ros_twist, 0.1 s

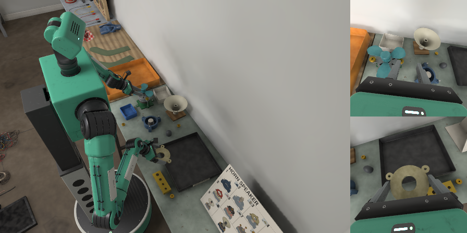R 345 -189 933, 63 -8 -77, -12 -99 0, 106. L 423 287 996, 74 -13 -66, -12 -99 6, 44. Base. Camera 32 -954 2183, 31 59 -75, 88 -47 0

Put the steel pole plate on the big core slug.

right_twist: {linear: {x: 0.018, y: 0.138, z: 0.010}, angular: {x: 0.04, y: 0.00, z: 0.71}}
right_gripper: {position: 0.096}
left_twist: {linear: {x: 0.000, y: 0.000, z: 0.000}, angular: {x: 0.00, y: 0.00, z: 0.00}}
left_gripper: {position: 0.044}
cmd_vel: {linear: {x: 0.000, y: 0.000}, angular: {z: 0.00}}
